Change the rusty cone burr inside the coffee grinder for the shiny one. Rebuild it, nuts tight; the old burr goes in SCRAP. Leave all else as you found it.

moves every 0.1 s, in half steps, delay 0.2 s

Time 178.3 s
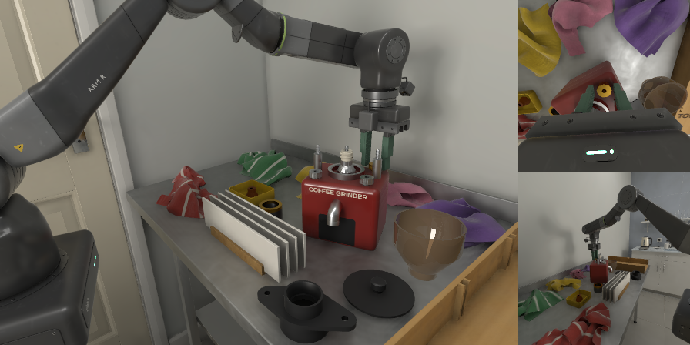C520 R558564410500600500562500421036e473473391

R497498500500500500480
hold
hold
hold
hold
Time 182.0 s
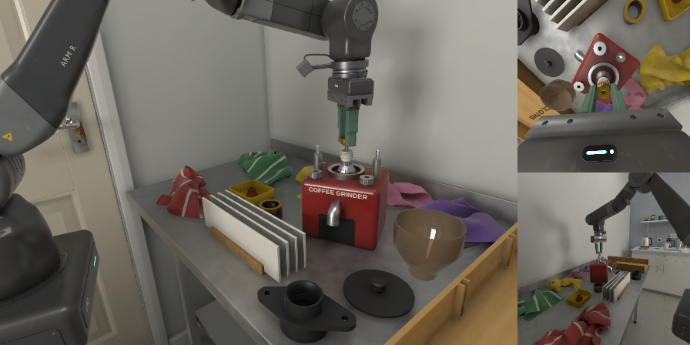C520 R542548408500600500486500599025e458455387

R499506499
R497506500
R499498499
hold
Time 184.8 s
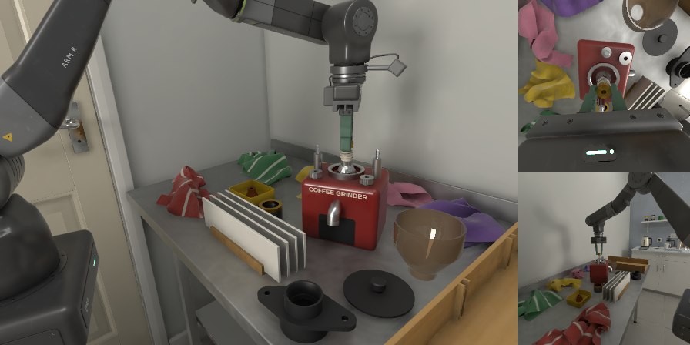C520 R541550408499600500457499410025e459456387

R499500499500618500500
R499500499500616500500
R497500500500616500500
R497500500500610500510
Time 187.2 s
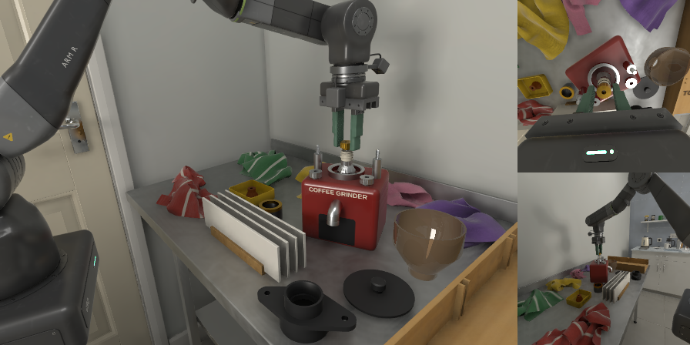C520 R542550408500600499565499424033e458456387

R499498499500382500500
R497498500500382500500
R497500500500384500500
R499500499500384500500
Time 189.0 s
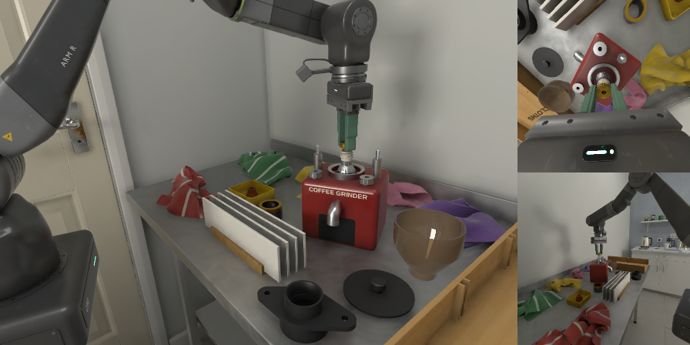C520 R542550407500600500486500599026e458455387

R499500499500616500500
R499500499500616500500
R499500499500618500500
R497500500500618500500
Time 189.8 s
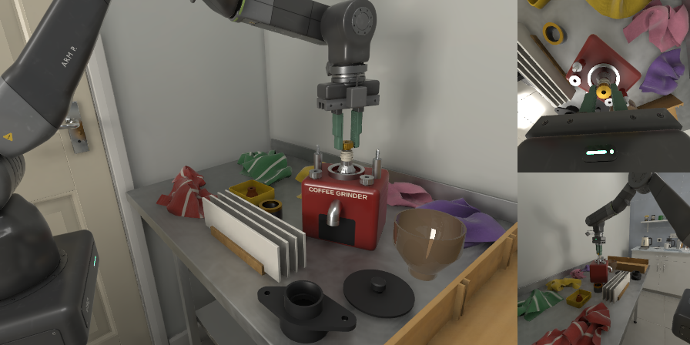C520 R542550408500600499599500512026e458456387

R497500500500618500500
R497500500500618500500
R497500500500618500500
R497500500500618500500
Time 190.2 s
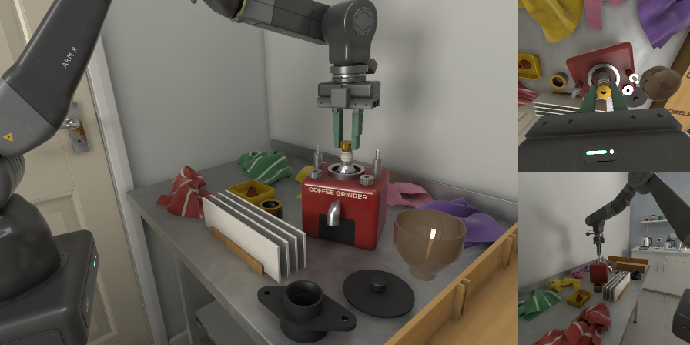C520 R542550408500600499571500430026e459456387

R497500500500618500500
R497500500500618500500
R497500500500618500500
R497500500500618500500
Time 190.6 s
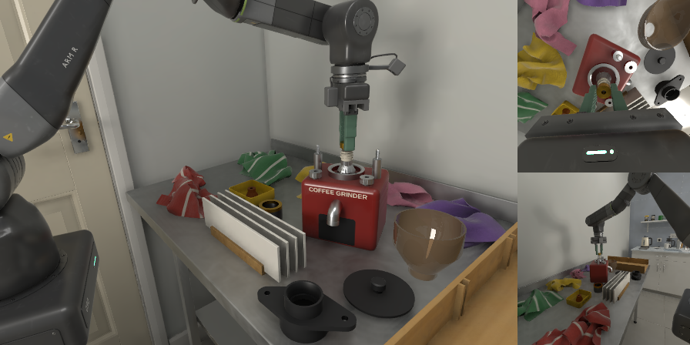C520 R542550407499600500489500401026e459456387

R497500500500618500500
R497500500500618500500
R497500500500618500500
R497500500500618500500
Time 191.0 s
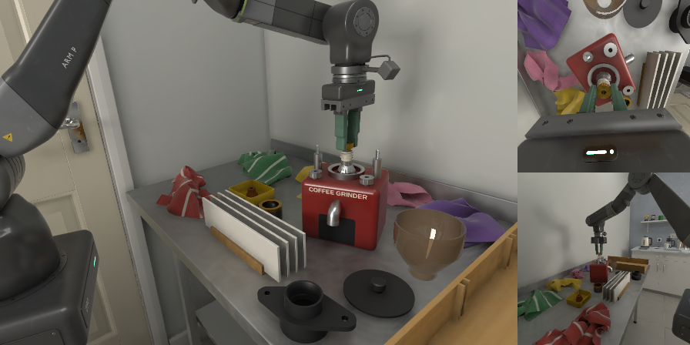C520 R542550407499600500416499446026e459456387

R497500500500618500500
R497500500500610500510
R499500501500568500507
hold
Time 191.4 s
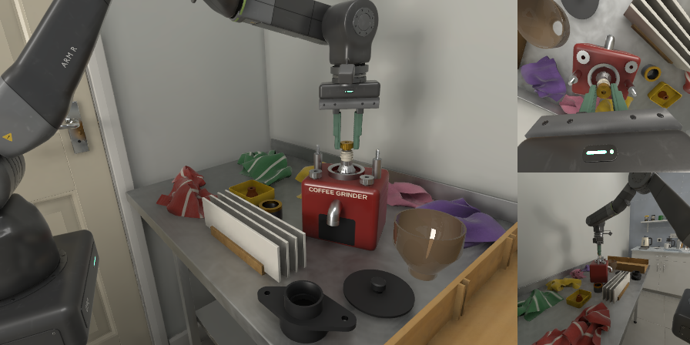C520 R542551407500600501405500532026e459456387

hold
R497498500500492500500
R497496500500452500500
R499496499500406500500
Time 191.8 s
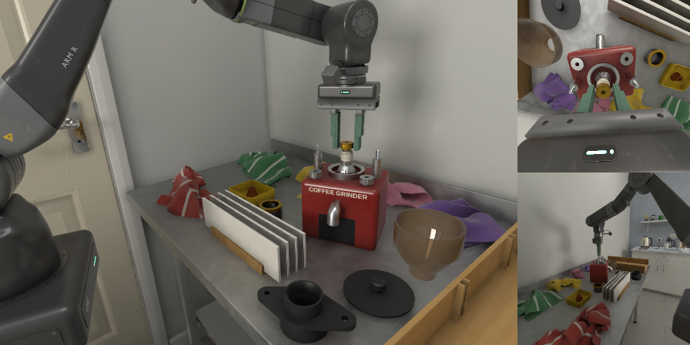C520 R542551408500600501413499549033e459456387

R499498499500386500500
R499498499500384500500
R499498499500384500500
R499498499500384500500
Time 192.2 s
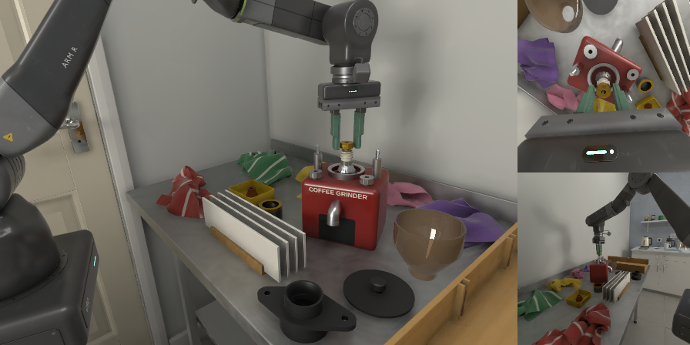C520 R542551408499600500402499482033e459456387

R497500500500384500500
R497498500500384500500
R499498499500382500500
R499498499500382500500
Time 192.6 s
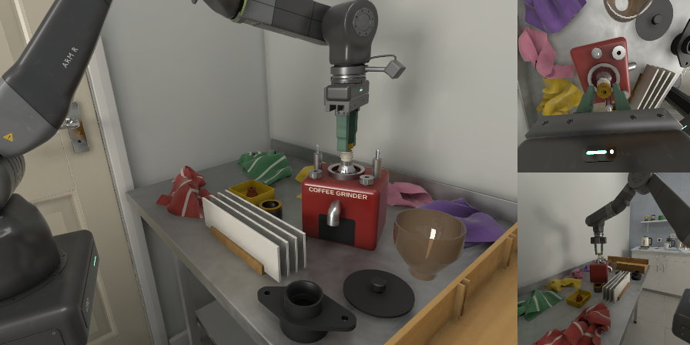C520 R542551408499600500451499413033e459456387

R499498499500384500500
R499498499500384500500
R499498499500384500500
R497500500500384500500
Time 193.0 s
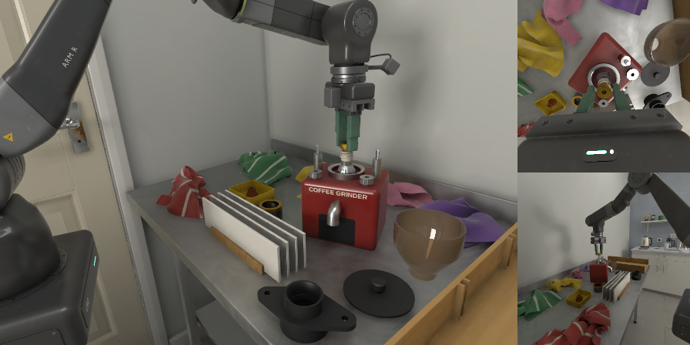C520 R542551408500600499537500407033e459456387

R497500500500384500500
R499498499500384500500
R499498499500384500500
R499498499500384500500
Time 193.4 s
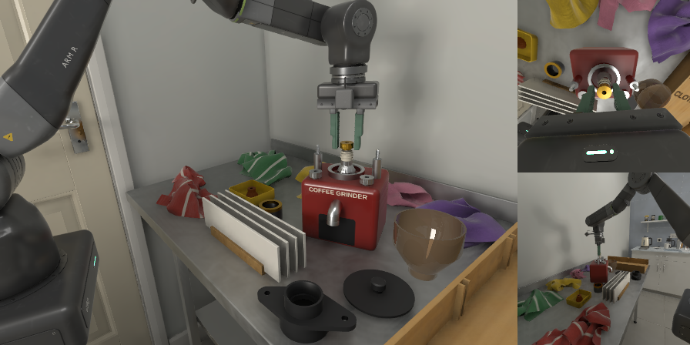C520 R542551408500600499595500470033e458456387

R497498500500382500500
R499498499500382500500
R499498499500384500500
R499500499500384500500
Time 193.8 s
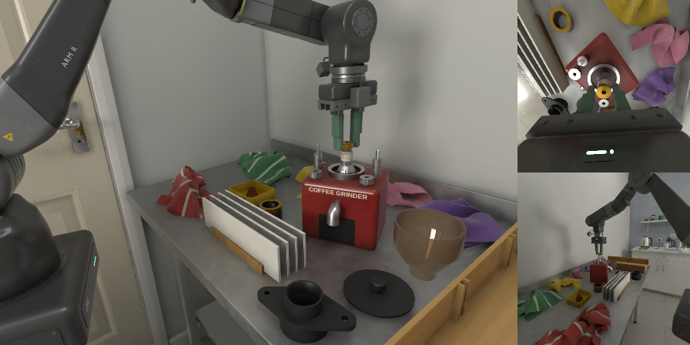C520 R542551408500600500583500556033e458456387

R497500500501384499500
R497498500501390499483
R499498499500426500500
R499498499500466500500
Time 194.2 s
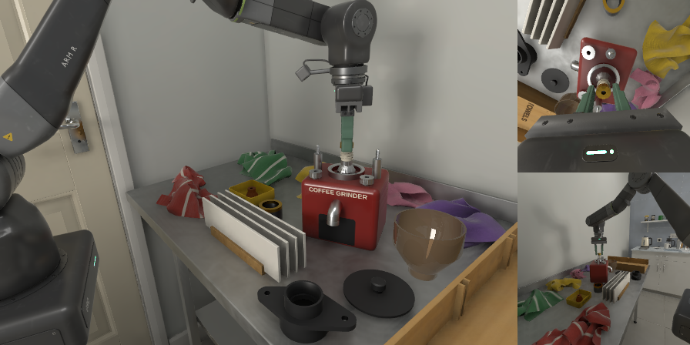C520 R542551408500600500511500599033e458456387

hold
hold
hold
hold
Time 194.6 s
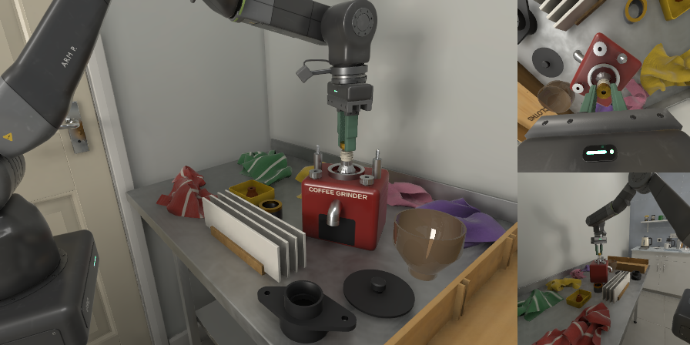C520 R542551407500600500486500599025e458456387

R497498500500550500500
R497498500500600500500
R497498500500616500500
R497498500500616500500
R497498500500618500500
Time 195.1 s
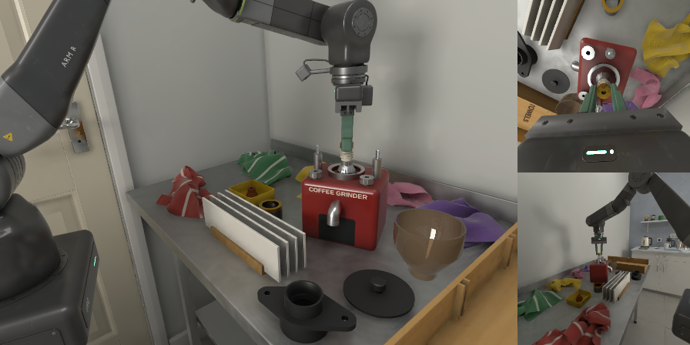C520 R542551407500600500533500594025e458456387

R499498499500618500500
R499498499500618500500
R497498500500618500500
R497498500500618500500
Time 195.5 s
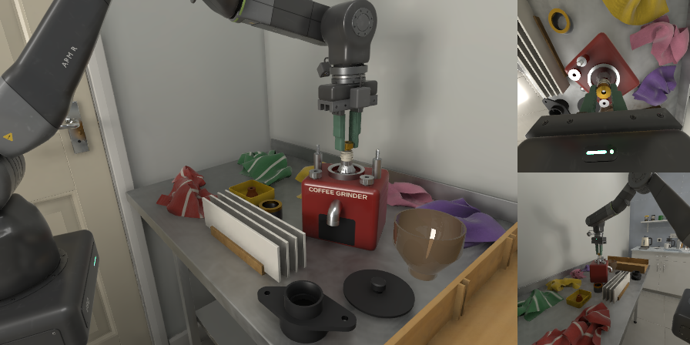C520 R542551408500600500590500544025e458456387

R497498500500618500500
R497498500500618500500
R497498500500618500500
R497498500500618500500
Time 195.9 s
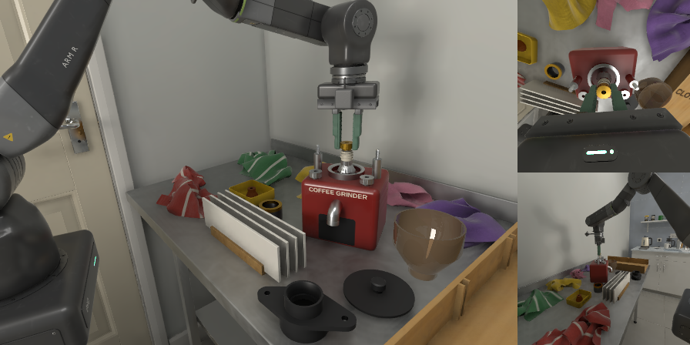C520 R542551407500600499585500447025e458456387

R497498500500618500500
R497498500500618500500
R497498500500618500500
R497498500500618500500
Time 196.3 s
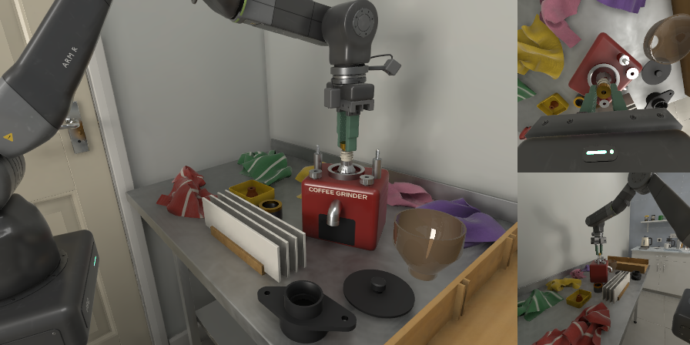C520 R542551407500600500512500401025e459456387

R497498500500616500500
R497498500500616500500
R497498500500618500500
R497498500500618500500
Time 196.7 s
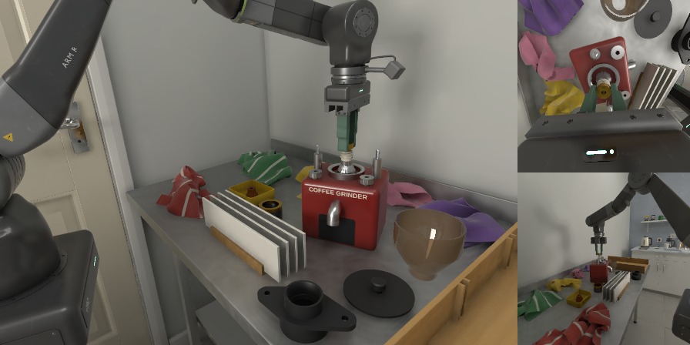C520 R542551407499600500430500428025e459456387

R497498500500618500500
R497498500500618500500
R497498500500610500510
R497498500500568500508
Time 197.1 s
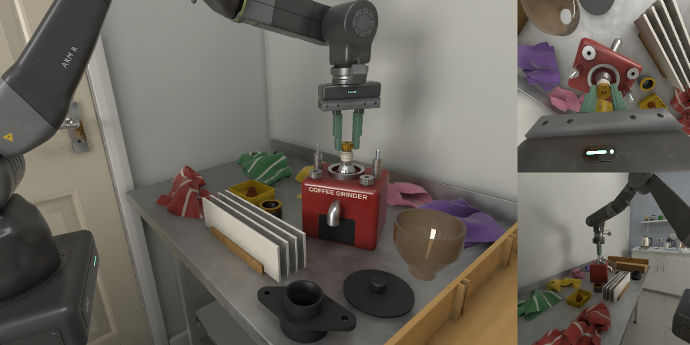C520 R542551407500600500401500510025e459456387

R497498500500524500500
hold
R497498500500492500500
R500498500500450500500
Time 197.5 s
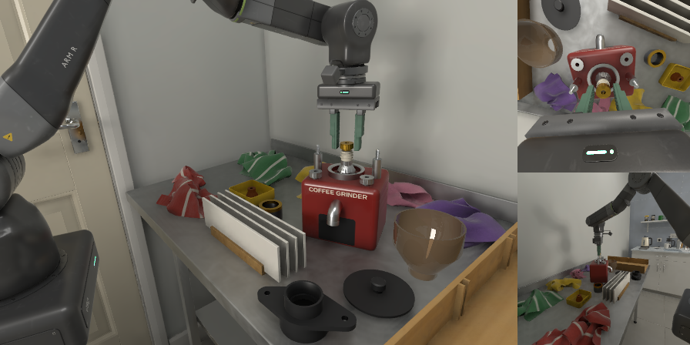C520 R541551408500600500413500550035e459456387

R499500499500406500500
R499500499500388500500
R499498499500384500500
R499498499500384500500
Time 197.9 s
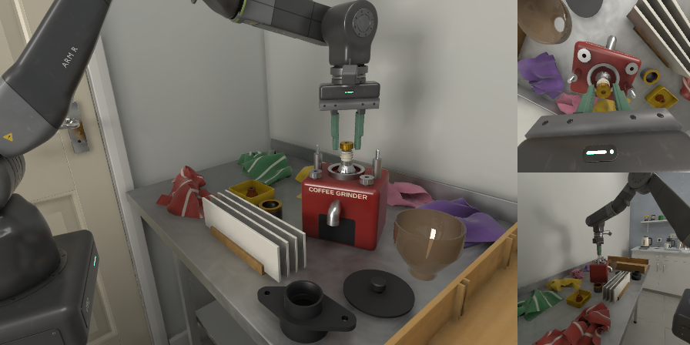C520 R541551408499600500400499504033e459456387

R497498500500384500500
R497498500500382500500
R499498499500382500500
R499498499500384500500
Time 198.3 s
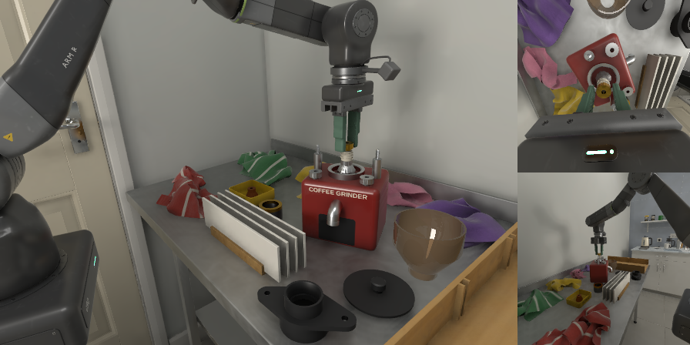C520 R542551408499600500433500425033e459456387

R499498499500384500500
R499498499500384500500
R499498499500384500500
R497498500500384500500
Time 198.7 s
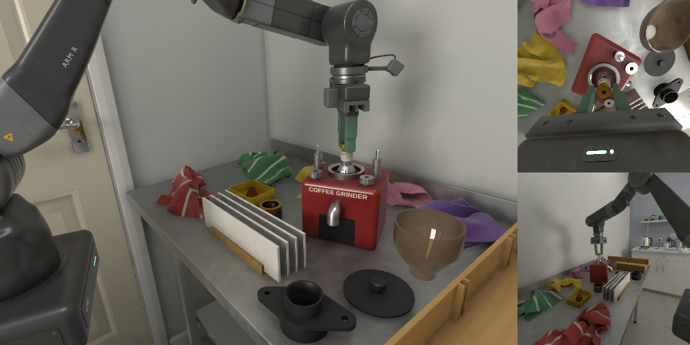C520 R542551408500600500516500401033e459456387

R497498500500384500500
R499500499500384500500
R499500499500382500500
R499498499500382500500
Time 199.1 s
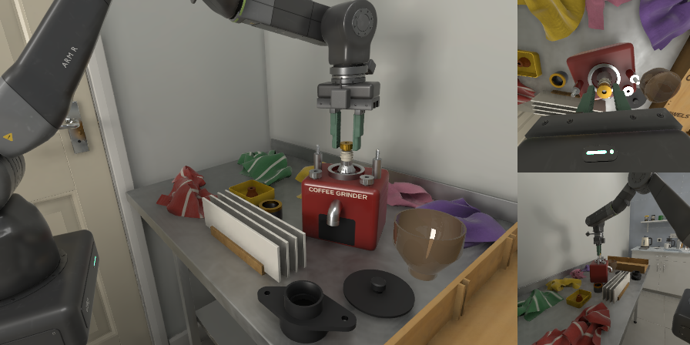C520 R542551408500600500586500450033e459456387

R497498500500384500500
R499498499500384500500
R499498499500384500500
R499498499501384499500
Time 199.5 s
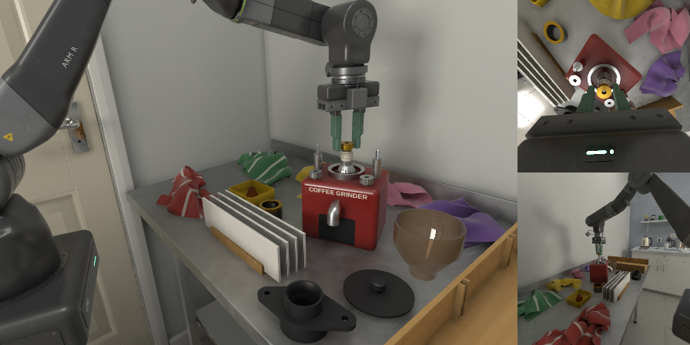C520 R542551408500600500593500536033e459456387

R497498500501384499500
R497498500500384500500
R499500501499390499483
R500500500500426500500
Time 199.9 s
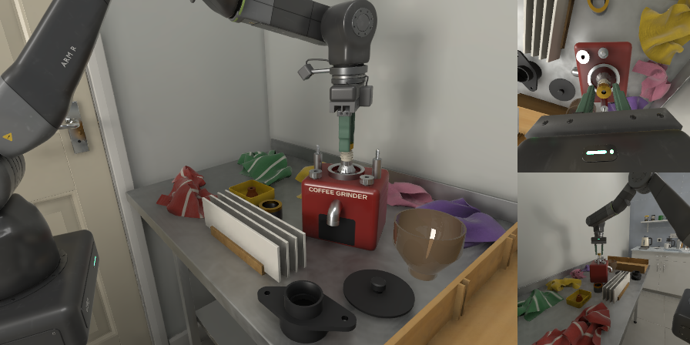C520 R542551407500600500532500595033e458456387

R499498499500466500500
hold
hold
R497498500
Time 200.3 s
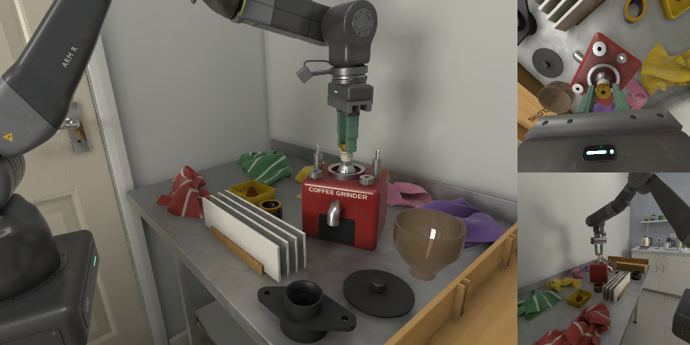C520 R542551407500600500486500599026e459456387

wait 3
R497498500500548500500
R497498500500598500500
R497498500501616499500
R497498500501618499500
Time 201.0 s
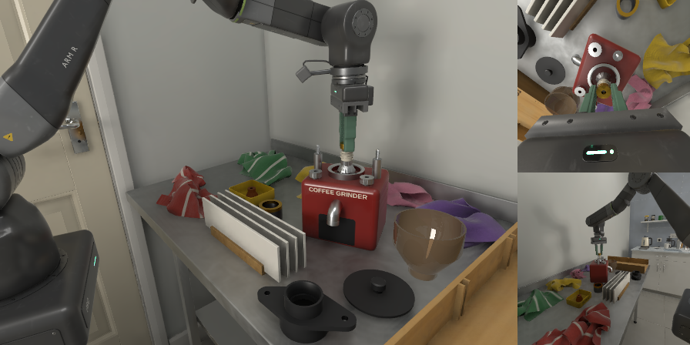C520 R542551407500600500511500599026e458456387

R497498500500618500500
R497498500500618500500
R497498500500618500500
R497498500500618500500
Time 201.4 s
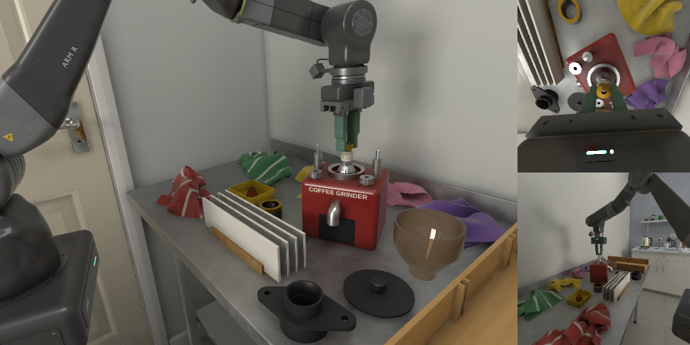C520 R542551407500600500585500553026e458456387

R497498500500618500500
R497498500500618500500
R497498500500618500500
R497498500500618500500
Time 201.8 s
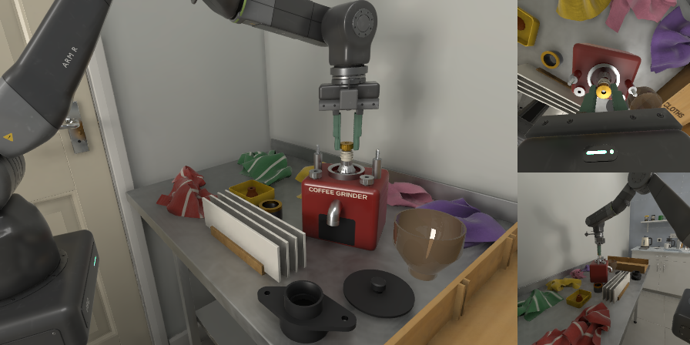C520 R542551407500600499594500467026e459456387

R497498500500618500500
R497498500500618500500
R497498500500618500500
R497498500500618500500
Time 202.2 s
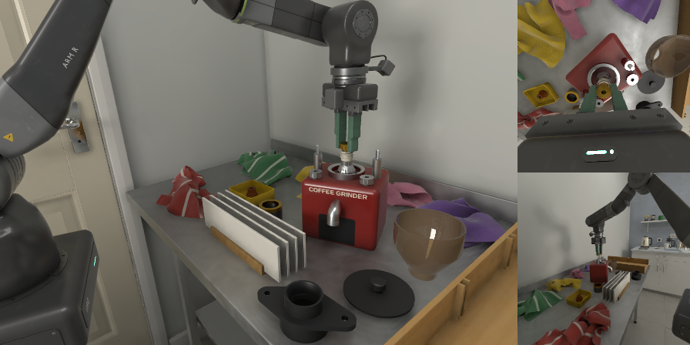C520 R542551407499600500533500406026e459456387

R497498500500618500500
R497498500500616500500
R497498500500616500500
R497498500500618500500
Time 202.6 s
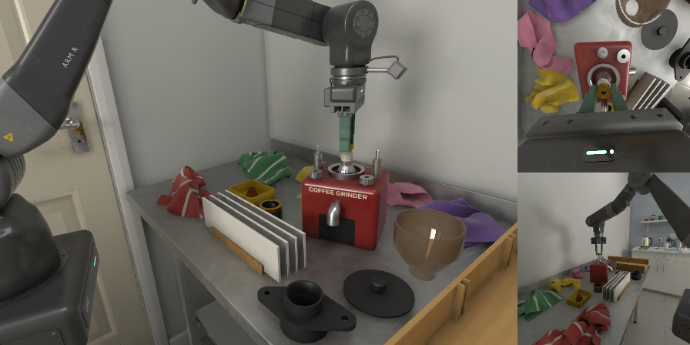C520 R542551407499600500447500415026e459456387

R497498500500618500500
R497498500500618500500
R497498500500618500500
R497498500500610500510
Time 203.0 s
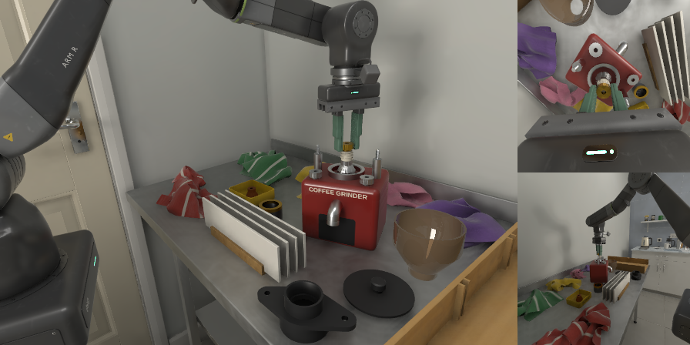C520 R542551408500600501401500488026e459456387

R497498500500568500507
R497498500500524500500
hold
R497498500500492500500
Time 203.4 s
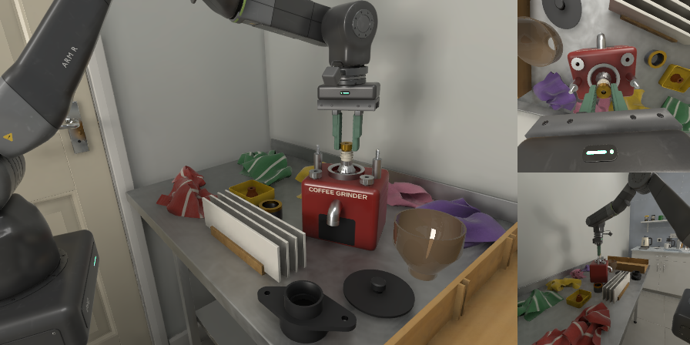C520 R542551408500600501413500549029e459456387

R499498499500450500500
R499498499500406500500
R499500499500388500500
R499500499500384500500
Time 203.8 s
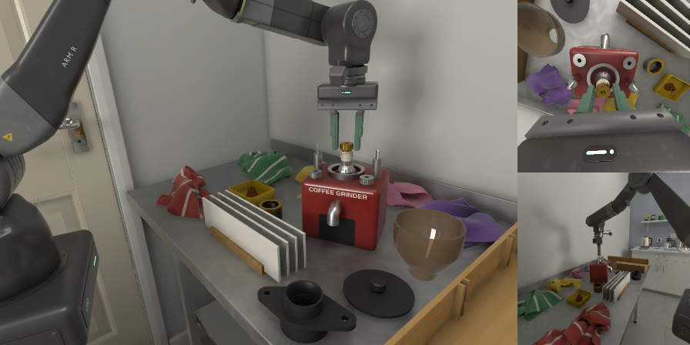C520 R541551408500600501403500526033e458456387

R499498499500382500500
R499498499500384500500
R497500500500384500500
R497500500500384500500
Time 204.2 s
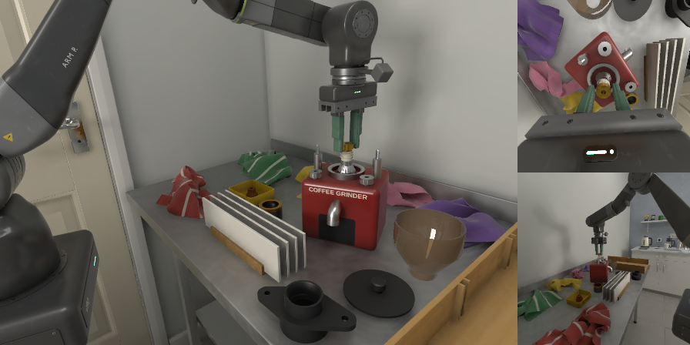C520 R542551408499600500419500442033e459456387

R499498499500384500500
R499498499500382500500
R499498499500382500500
R499498499500384500500
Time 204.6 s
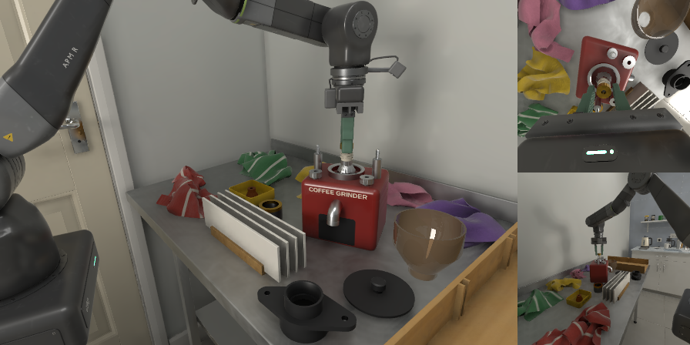C520 R542551407499600500494500400033e459456387

R499498499500384500500
R497498500500384500500
R497498500500384500500
R499498499500384500500
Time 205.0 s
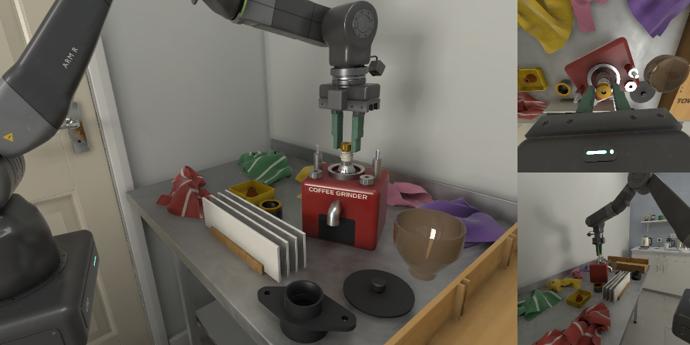C520 R542551407500600499574500432033e459456387

R499498499500384500500
R499498499501384499500
R500498500501382499500
R499498499500382500500
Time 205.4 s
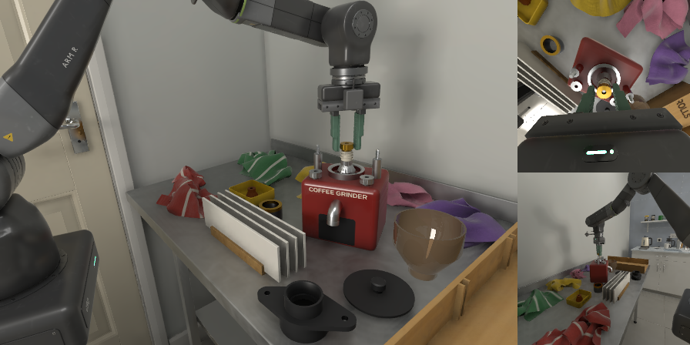C520 R542551407500600500599500514033e459456387

R497500500500384500500
R497500500500384500500
R497498500499384499500
R499498499500390500483
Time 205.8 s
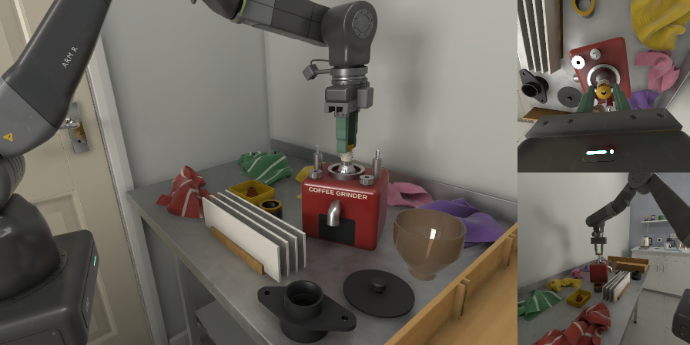C520 R542551408500600500552500586033e459456387

R499498499500426500500
R499500499501468499500
R497498500501490499500
hold
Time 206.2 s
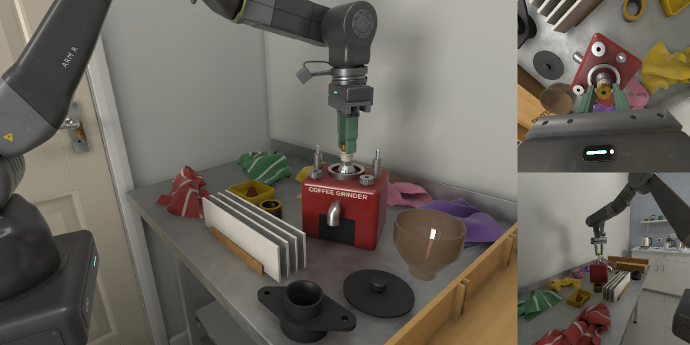C520 R542551407500600500488500599025e459456387

hold
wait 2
R497498500500546500500
R497498500500592500500
R497498500500608500500
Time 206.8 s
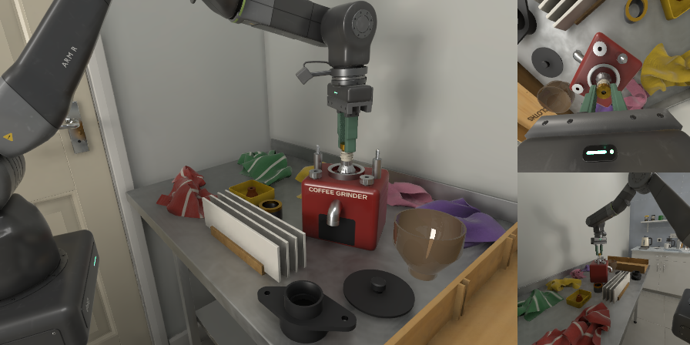C520 R542551407501600500486500599025e458456387

R497498500500608500500
R497498500500608500500
R497498500500610500500
R497498500500610500500
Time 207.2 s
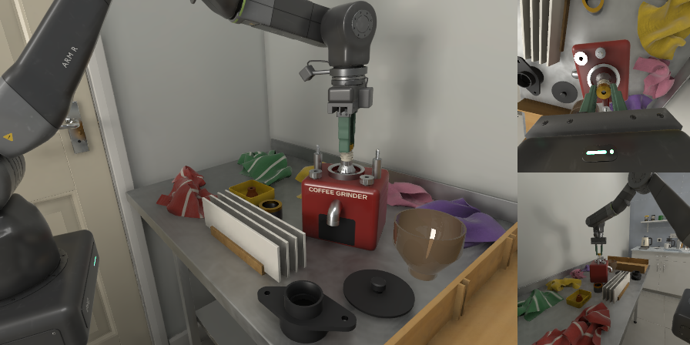C520 R542551407500600500557500582025e458456387

R497498500500610500500
R497498500500610500500
R497498500500608500500
R497498500500608500500
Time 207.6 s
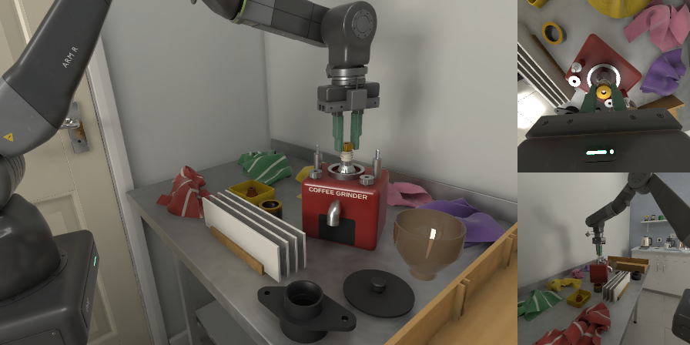C520 R542551407500600499599500513025e459456387

R497498500500610500500
R497496500500610500500
R497496500500610500500
R497496500500608500500
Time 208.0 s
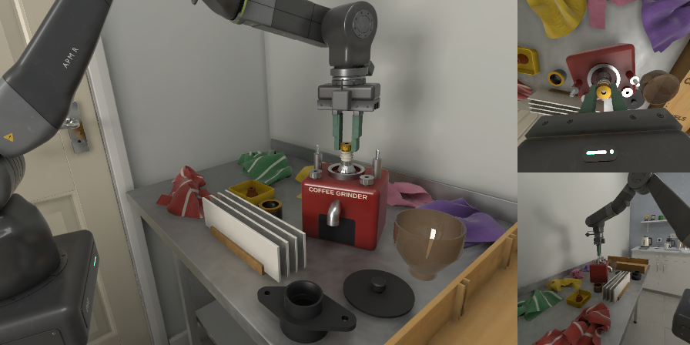C520 R542551407500600499576500435025e459456387

R497496500500608500500
R497496500500610500500
R497496500500610500500
R497496500500608500500
